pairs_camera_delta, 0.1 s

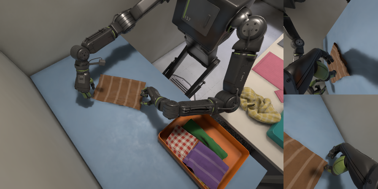R -270 -16 843, 5 36 93, -15 92 -35, 28, tips 15 26 124, 24 69 125, 6 68 125, -10 40 66, -21 39 59. L 7 23 841, -71 24 66, -10 89 -44, 29, tips 15 -25 124, 23 -69 125, 7 -69 125, -10 -40 66, -21 -39 60. Base. Camera 830, 5 -46 -88

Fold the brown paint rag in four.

R: position x=-1 y=-11 z=-11 rotation rx=-1.1 ry=+0.0 rz=+0.5 grip=+2 thumb thumb_x=+0 thumb_y=-1 thumb_z=+0 index index_x=+0 index_y=+1 index_z=+0 middle middle_x=+0 middle_y=+1 middle_z=+0 ring ring_x=+0 ring_y=+0 ring_z=+0 little little_x=+0 little_y=+0 little_z=+0 | L: position x=+0 y=-8 z=-10 rotation rx=+0.7 ry=-0.2 rz=-2.7 grip=+11 thumb thumb_x=+0 thumb_y=+5 thumb_z=+0 index index_x=+0 index_y=-5 index_z=+0 middle middle_x=+0 middle_y=-5 middle_z=+0 ring ring_x=+0 ring_y=+0 ring_z=+0 little little_x=+1 little_y=+0 little_z=-1 | base forward=+0 left=+0 turn_left=+0.0
